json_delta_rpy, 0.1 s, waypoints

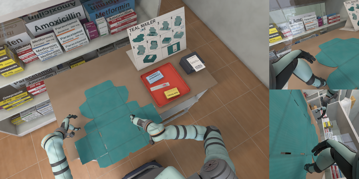R 474 -128 776, 46 -23 -86, 68 71 17, 38, tips 13 13 105, 18 65 106, 4 63 105. L 611 193 787, -1 -51 -86, -100 3 0, 62, tips 12 -2 104, 18 -76 106, 4 -76 105. Base. Camera 258 2 1719, 38 -20 -91, -46 -89 0

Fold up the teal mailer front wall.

{"right": {"position": {"x": -41.0, "y": 23.2, "z": -6.9}, "rotation": {"roll": -9.3, "pitch": -4.4, "yaw": 6.0}, "grip": 0.32, "thumb": {"thumb_x": 0.0, "thumb_y": 8.1, "thumb_z": 0.0}, "index": {"index_x": 0.0, "index_y": -7.6, "index_z": 0.0}, "middle": {"middle_x": 0.0, "middle_y": -6.5, "middle_z": 0.0}}, "left": {"position": {"x": 10.5, "y": 1.8, "z": 0.5}, "rotation": {"roll": -8.5, "pitch": 7.3, "yaw": 5.5}, "grip": 0.71, "thumb": {"thumb_x": 0.0, "thumb_y": -1.4, "thumb_z": 0.0}, "index": {"index_x": 0.0, "index_y": -0.8, "index_z": 0.0}, "middle": {"middle_x": 0.0, "middle_y": 2.0, "middle_z": 0.0}}, "base": {"forward": 0.3, "left": 0.7, "turn_left": 0.0}}
